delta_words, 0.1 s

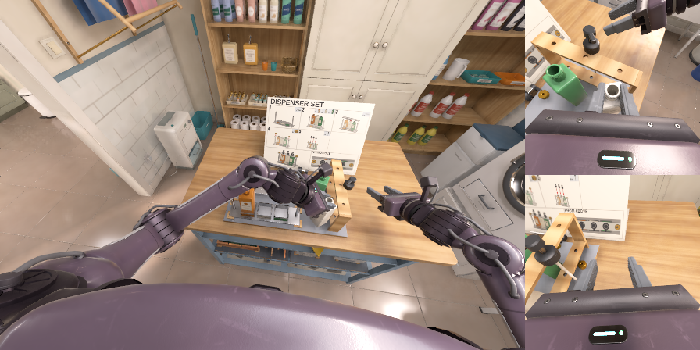R 393 500 322, -8 55 83, 100 0 9, 50. L 203 477 268, 75 65 17, 22 0 -98, 23. Base. Camera 1512, 0 79 61, 100 0 0

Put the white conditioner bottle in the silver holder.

R right 0 L left 1 tipaway 0 close 23 B500500500
